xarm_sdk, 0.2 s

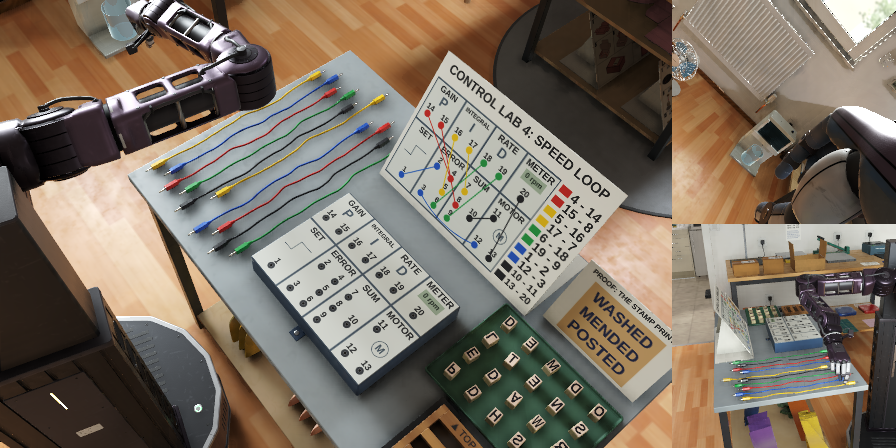R 477 -354 164, 27 1 -96, 93 28 26, 13, tips 13 22 105, 13 57 105, 5 37 62, -8 34 56, -18 33 50. Base. Camera -690 -292 1170, 49 -21 -85, -39 -92 1
arm.set_servo_cartesian([477.3, -354.2, 163.8, 165.0, 3.6, 105.6])
arm.set_gripper_position(133)
arm.move_thumb(12.8, 21.7, 104.6)
arm.move_index(12.7, 56.8, 105.2)
arm.move_middle(4.9, 36.9, 62.4)
arm.move_ring(-8.4, 33.7, 55.7)
arm.move_little(-18.1, 32.8, 50.3)
base.move(0.0, 0.0, 0.0)

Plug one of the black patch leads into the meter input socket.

arm.set_servo_cartesian([461.4, -418.0, 171.3, 158.6, 13.2, 107.2])
arm.move_thumb(12.9, 22.0, 104.5)
arm.move_index(11.9, 57.4, 105.5)
arm.move_middle(4.8, 36.9, 63.0)
arm.move_ring(-8.5, 34.0, 56.0)
arm.move_little(-17.7, 33.5, 50.3)
